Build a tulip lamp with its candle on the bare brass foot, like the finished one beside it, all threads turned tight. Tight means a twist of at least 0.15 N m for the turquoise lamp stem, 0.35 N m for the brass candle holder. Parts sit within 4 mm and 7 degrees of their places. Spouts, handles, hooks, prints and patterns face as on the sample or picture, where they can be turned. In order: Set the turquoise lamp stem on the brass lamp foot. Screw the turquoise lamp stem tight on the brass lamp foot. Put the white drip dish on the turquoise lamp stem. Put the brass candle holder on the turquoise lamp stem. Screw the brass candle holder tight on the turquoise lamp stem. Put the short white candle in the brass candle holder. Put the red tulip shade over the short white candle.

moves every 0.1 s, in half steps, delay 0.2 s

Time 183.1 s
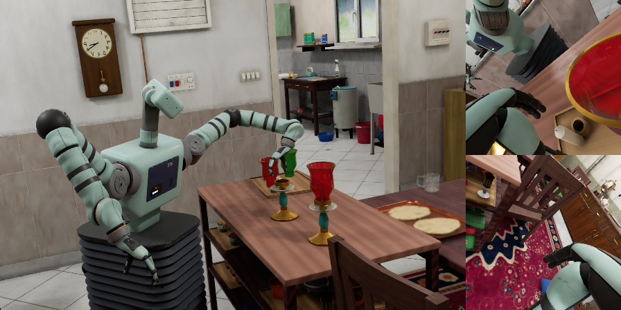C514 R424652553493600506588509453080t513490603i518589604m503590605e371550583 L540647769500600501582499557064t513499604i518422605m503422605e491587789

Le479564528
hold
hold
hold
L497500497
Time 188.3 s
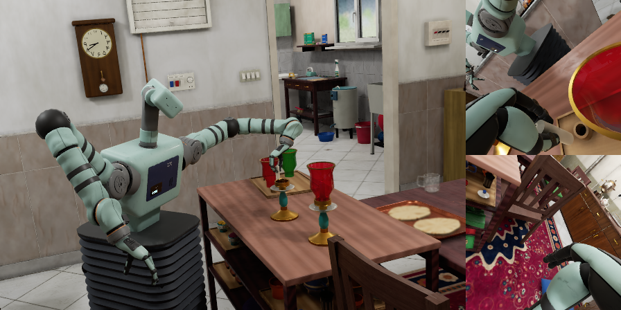C514 R424652553493600506588509453080t513490603i518589604m503590605e371550583 L538645770500600500582500558011t513474604i518449605m503450606e489599794

L497478451500494500500
L496470431500492500500
L495464420500492500500
L494462415498492499500t501488497i499507498m500507497
L494462411497490501500t501487496
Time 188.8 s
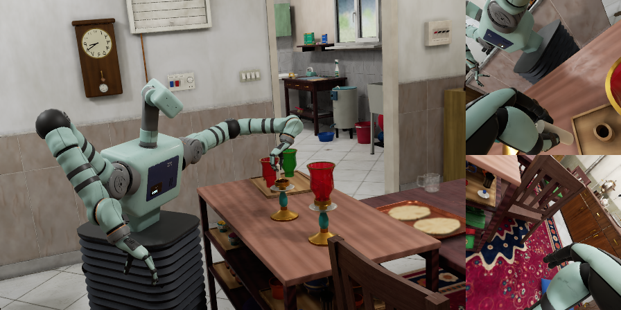C514 R424652553493600506588509453080t513490603i518589604m503590605e370549583 L538640759500600500579500561011t513474604i518449605m503450606e490600793

L494462411499490502500t501486496i499508498e542530468
L494462411498492499500
L496464412498492499500i499508497m501507497
L495464409498492499500
L495466409498492499500
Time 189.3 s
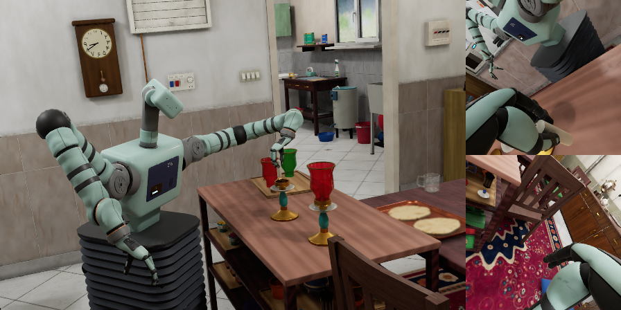C514 R424652553493600506588509453080t513490603i518589604m503590605e371550583 L538630735500600500574500567010t513473605i518450605m503451606e499608786

L495466409498492499500
L495468409498492499500
L495474413497490501500e544514425
L497482420497490501500e537512429
L496494442498492499500e524508447
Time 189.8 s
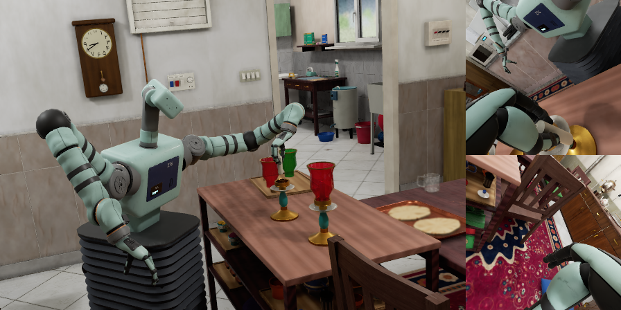C514 R424652552493600506588509453080t513490603i518589604m503590605e371549583 L537621713500600500569500572011t513474605i517450605m503451606e512613771

L495504465498494499500
L497508486t500488496i500506498
L499504497t500490497i500504498m501506497
hold
hold
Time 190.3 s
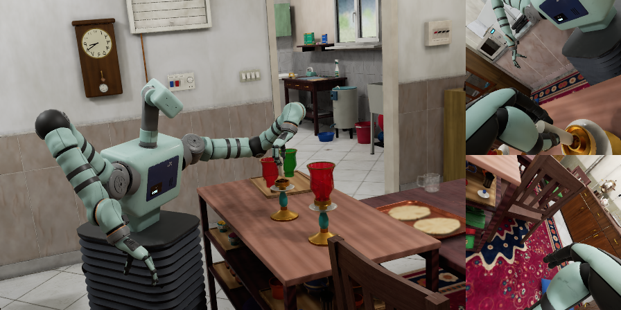C514 R424653552493600506588509453080t513490603i518589604m503590605e370549583 L537618696500600500564500577011t513474605i517450605m503451606e517617760

hold
hold
hold
L498504504
Lt500489497i500505499
L497502501t500488497
